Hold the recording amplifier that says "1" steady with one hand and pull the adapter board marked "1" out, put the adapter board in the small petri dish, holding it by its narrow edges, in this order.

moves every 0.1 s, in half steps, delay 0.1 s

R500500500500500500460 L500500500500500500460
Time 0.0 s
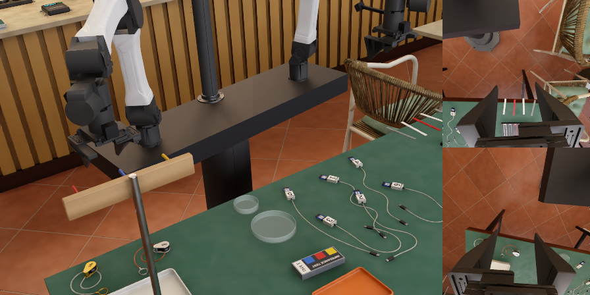C529 R419641497500600500578500563075 L609641628500600502577498564075

R508502502500500498460 L496500492498500502460
R522504504498498498468 L490502478496500504460
R544506511496498494500 L483504458494500506460
R570508515492496492500 L473508435490500510471
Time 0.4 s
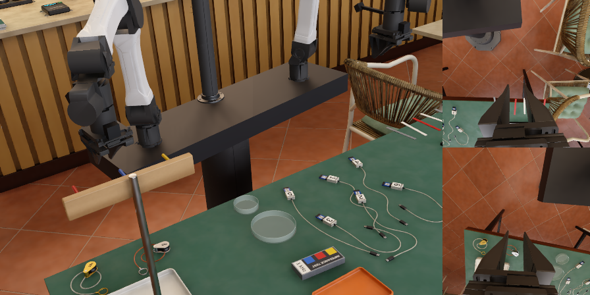C529 R421642497501600500577500563030 L607641626499600501577500563018

R590508518488494488500 L464510417486500514500
R602512520484492486500 L456512405484502516500
R606514524484494486500 L454514397482502518500
R610512526486494486500 L454516391480500518500
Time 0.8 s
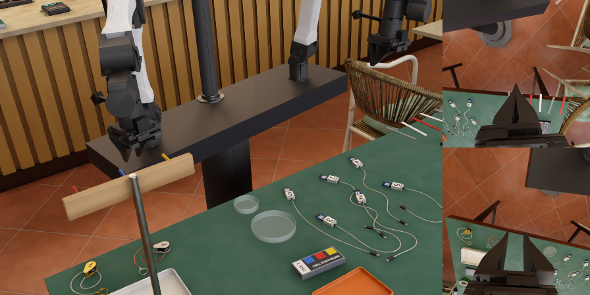C529 R438644501508599493574499567030 L599643610490599493578513562000

R610512524486492484500 L454518389480500518500
R612514524486492484500 L454518387482500518500
R614516526486492484500 L452516387482502518500
R618516526486492484500 L450512389482502518500
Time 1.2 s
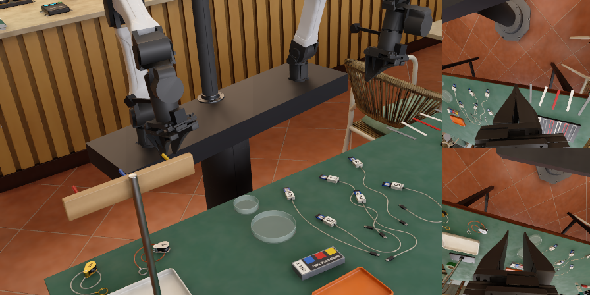C529 R459647506517597485570498571030 L590647590478596481575529559000

R616514526486494484500 L448512391480500518500
R614512524486494484500 L448514389480500518500
R612512524486492486500 L448514389482502520500
R612516526486492488500 L450512387482502520500
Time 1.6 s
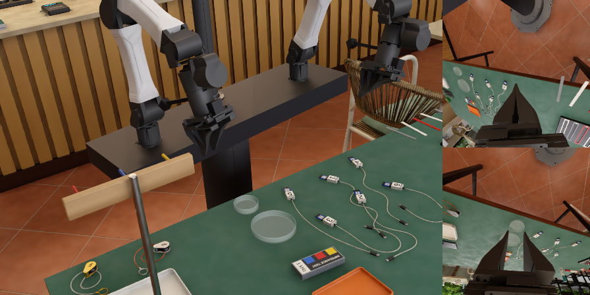C529 R483648511530593478566497575030 L580649569467589469572545554000

R609522528488494490500 L450512387482502518500
R607522528488494488500 L446512389482502518500
R608520526486494488500 L444514389482502520500
R610516524486494486500 L444514391482502520500
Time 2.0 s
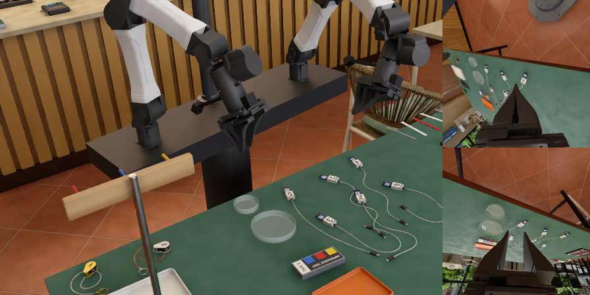C529 R504652517539588473562497579030 L571651548457581459567559546000

R614514520486492486500 L446514391482502520500
R618512514484492484500 L448514389484502520500
R620516512484494484500 L448522391484502520500
R618522510486494484500 L446530397484502518500
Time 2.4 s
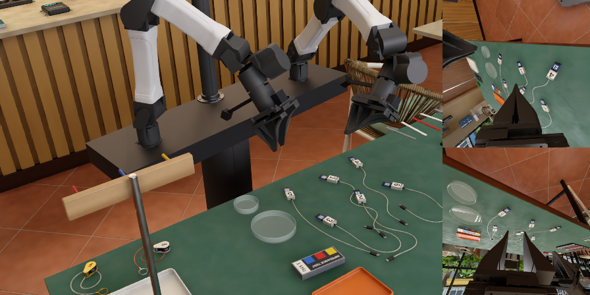C529 R525656522548581468557499582030 L562654527448570451559571538000

R600534504488494488500 L454542419490502514500
R572542493492498492500 L471554449
R546540489494500496500 L483554474
R530530489496500496500 L488542488500500504500
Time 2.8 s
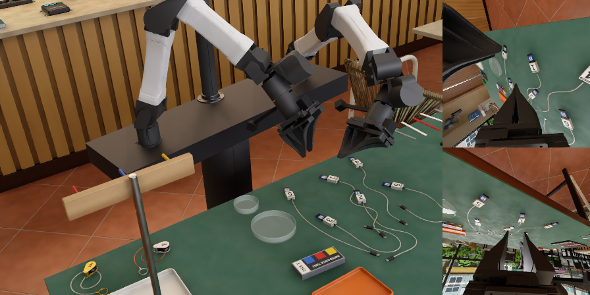C529 R540663522554576465554500584030 L555662514443563447555577533000

R522516490 L492526492
R516508494
L492518502
hold
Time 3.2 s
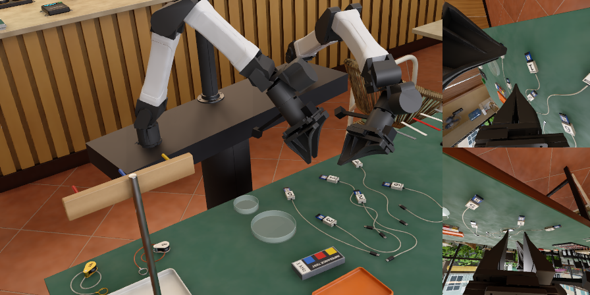C529 R543666521555576465554500584030 L555664512444562445555577532000

hold
R510502496
R514504496 L492522504502502502500
R520506496500498498500 L492526504502504502500
R524512498500496496500 L490534508
R528518501 L486540512502506504500
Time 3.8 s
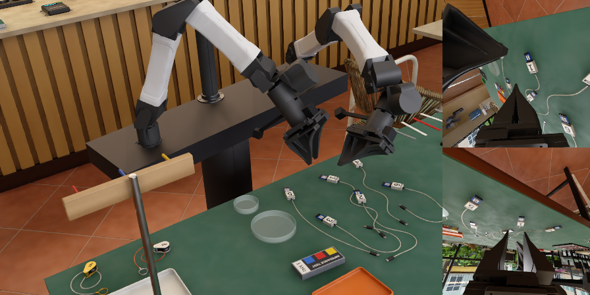C529 R543667521555576465554500584030 L555665512444562445555578531000

R528524497500496498500 L484544514502506504500
R530530499500494498500 L484548516502508504500
R532532499 L484548516502508504500
R528532499 L486548514502506504500
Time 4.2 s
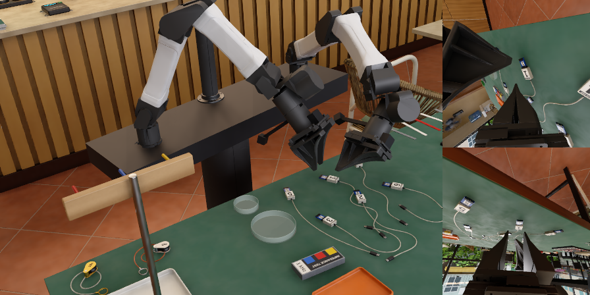C529 R546671521556576466553499585030 L554670514442561447555578530000

R524528498 L488544512
R520524500 L488542510
R518518502 L488534508
R514514502 L490530508
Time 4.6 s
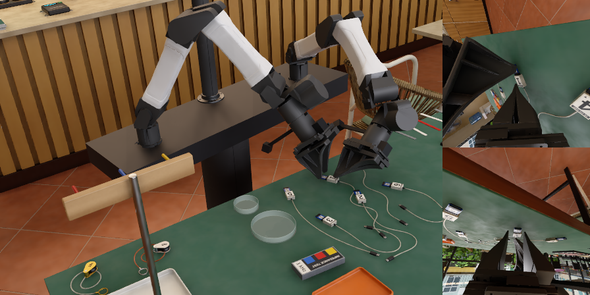C529 R549677520556576466553499585030 L553675515440561448554579529000

R510514504502496498500 L492528508
R504516504502496500500
L490530510
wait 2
R502518506502496500495 L494544516510502500500
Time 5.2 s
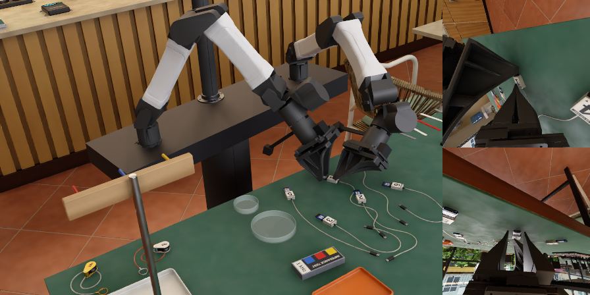C529 R549678520556576466552499585030 L552676515440560447555579528000

L496562524514500496500
R502518506502496500495 L499582532520500492500
L505606540524498488500
R496522506502498504495 L511626550530496485500
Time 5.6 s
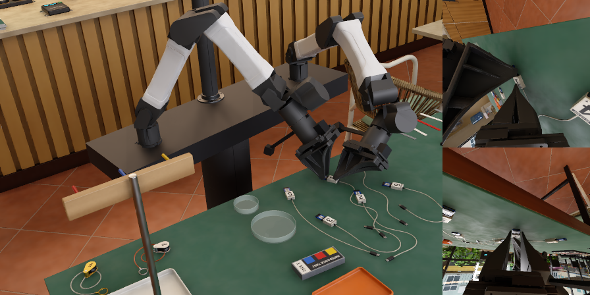C529 R550678520557575467552498585020 L553676515441561447555578529000

L519646556534494479500
R496518506502498502495 L525660563537492475500
L533672565539492471500
R496518508502496504495 L533672567541492471500
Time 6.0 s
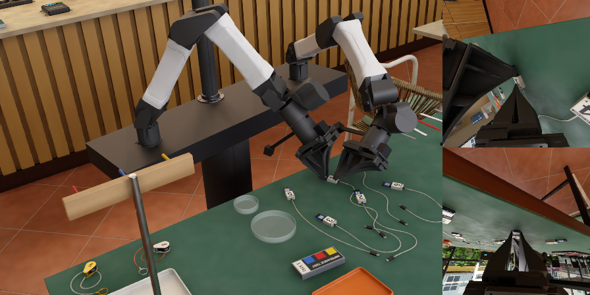C529 R550678520557575466552499585014 L554677515441561447555578529000

L531672567
R496518506
hold
R494520508
R476526516506498512500
R453536525510498520500
R429552535513496530500
R405566546517496540500
R387576556519494548500
R369584563521494554500
R355590569525494561500
R342596575527492567500
R338596577
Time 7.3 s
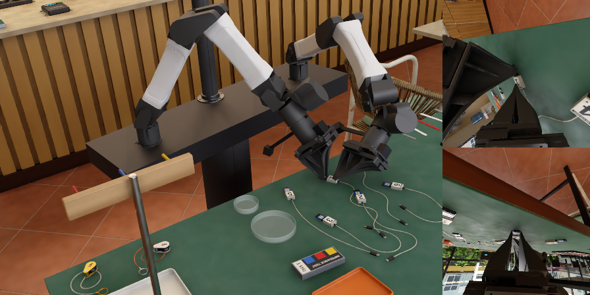C529 R549679521556576467552499586014 L553677515441561447555578529000

R338596577
R349596569525494565500
hold
hold
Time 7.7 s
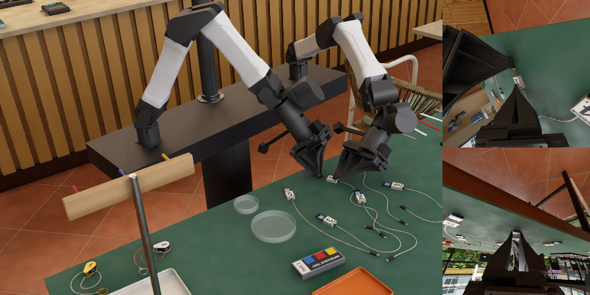C529 R546679523554578468551499586014 L553677515441561447555578529000

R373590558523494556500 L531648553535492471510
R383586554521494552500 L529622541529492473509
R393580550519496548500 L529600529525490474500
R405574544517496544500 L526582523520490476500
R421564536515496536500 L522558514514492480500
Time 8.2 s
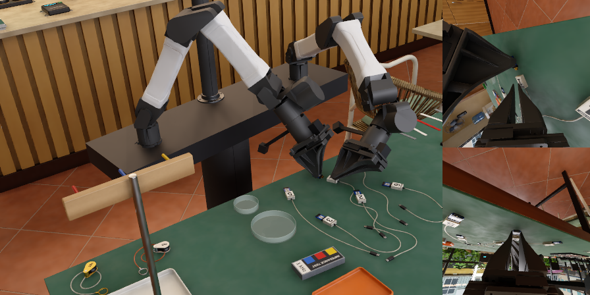C529 R546678523555577468551499586014 L552675514440559447554579527007

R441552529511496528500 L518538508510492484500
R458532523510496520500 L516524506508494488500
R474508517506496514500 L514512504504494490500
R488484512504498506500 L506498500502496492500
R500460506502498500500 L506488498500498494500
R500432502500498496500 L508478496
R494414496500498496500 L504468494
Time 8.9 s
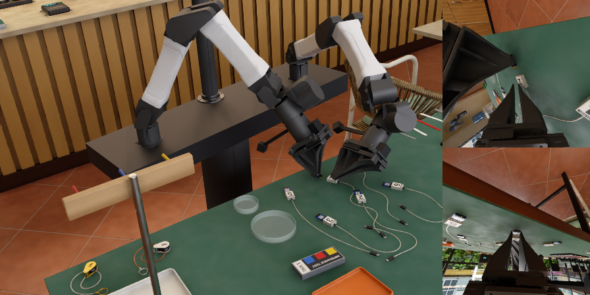C529 R545677523554578468552500586014 L552674514439559447554580527008

R466422485502498498500 L512454494
R437446471502498500505 L512438498494498494500
R417468456 L510434508494500494500
R413486450500498500505 L514440520496500496500
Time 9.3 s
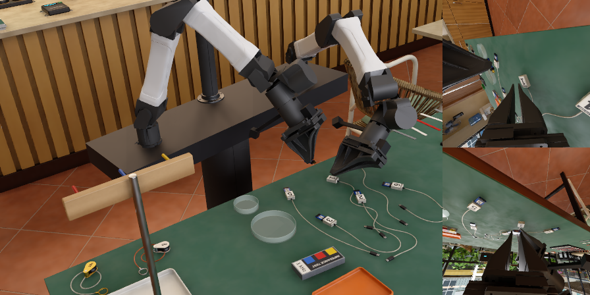C529 R539665520555577468551499586014 L552670515439560448553579530008

R413496450 L517450530500498498500
R415500452502498500500 L519454534
R415498454504498500500 L517458532
R413496452504498500500 L511460526
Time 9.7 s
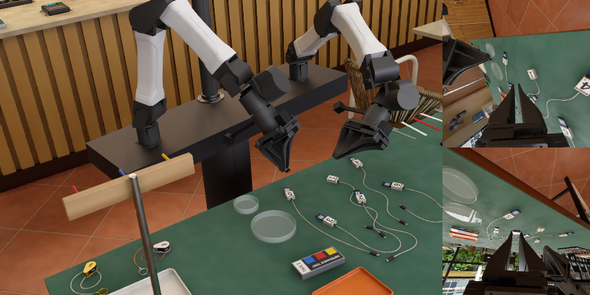C529 R522664509553579468552499586014 L555661519440560447554579529008

R411498452 L508466518
R411504456502500500500 L504470514
R427522469
R448536479504498502500
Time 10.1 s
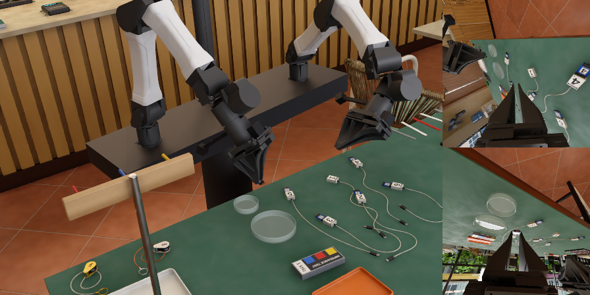C529 R506665498553579469552499586014 L556658522441561447554578530008

R474534489
R492528496
R496524502
hold
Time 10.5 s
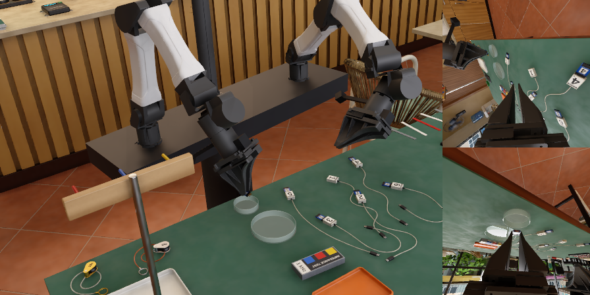C529 R499669495552580470552499586014 L556657523441561447554578530008

hold
hold
R494516504
R494524504
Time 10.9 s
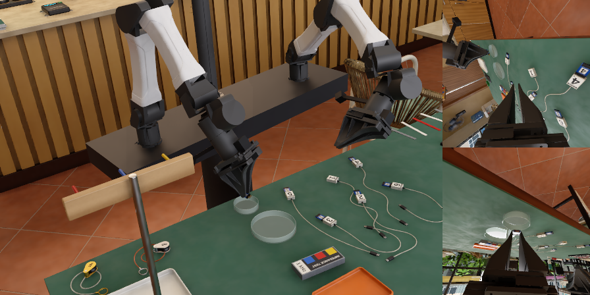C529 R499670495552580470552498586014 L556657523441561447554578530008

R494532504500500500500
R496536504
R496536502498498498500
R496534502
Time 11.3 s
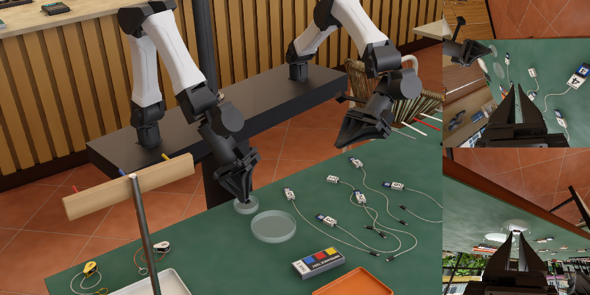C529 R499675495552579470552499586014 L556657523441561447554578530008

R496528502
R496520502502500500500
R494518504
hold
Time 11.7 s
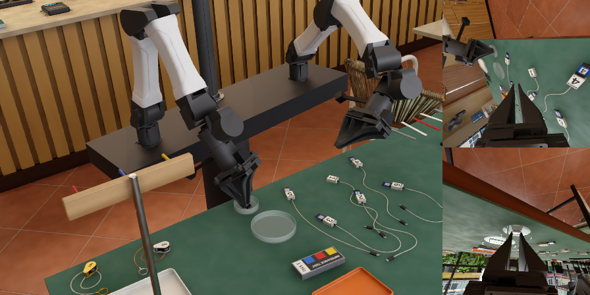C529 R499678495554578468551500586014 L556657523441561447554578530008

hold
hold
R492518508504500504510
R492518508504500504509
R490518508
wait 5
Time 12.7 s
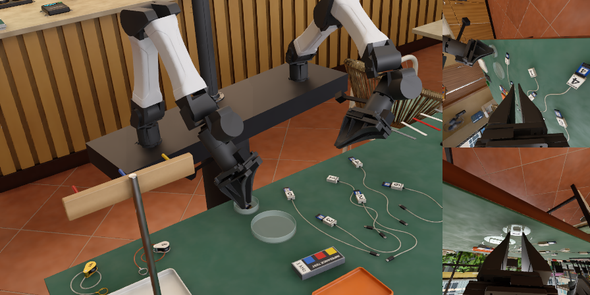C529 R499678494554578468551500586023 L556657523441561447554578530008

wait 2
R494504504502500502500
R502476496498500498500
R504452490
R502430488496500496500
R494418484
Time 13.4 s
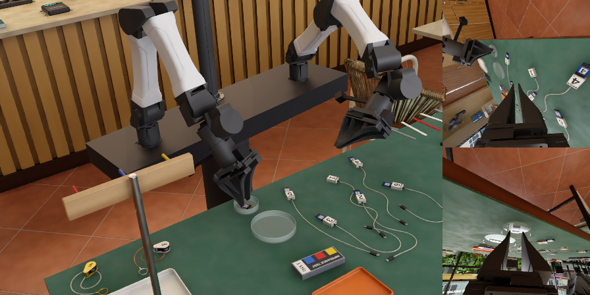C529 R499674495553579469551499586023 L556657523441561447554578530008

R478414484
R462418483
R446426483498498498500
R444438485
